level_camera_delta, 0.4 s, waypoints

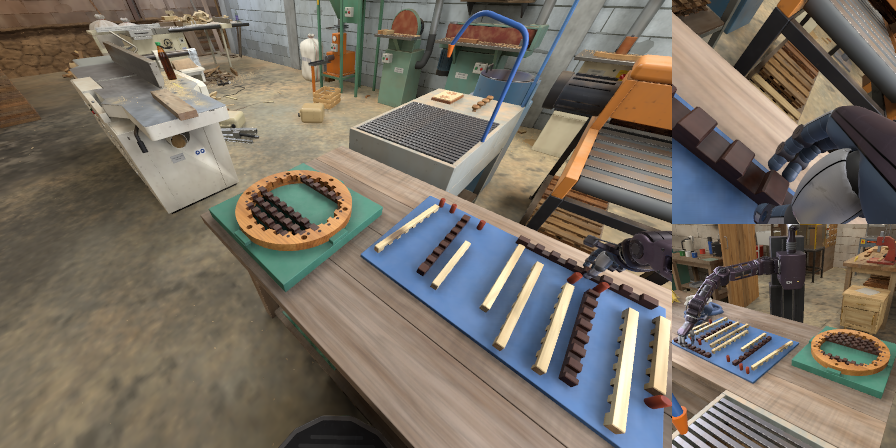R 638 501 344, 0 100 0, 71 0 70, 26, tips 13 20 104, 20 58 106, 5 58 105, -9 34 56, -18 33 50. Base. Camera 534, 0 70 71, 100 0 0

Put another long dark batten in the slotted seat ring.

R500508501500500500490t500504500i500494499m500495501r500500500l500501500
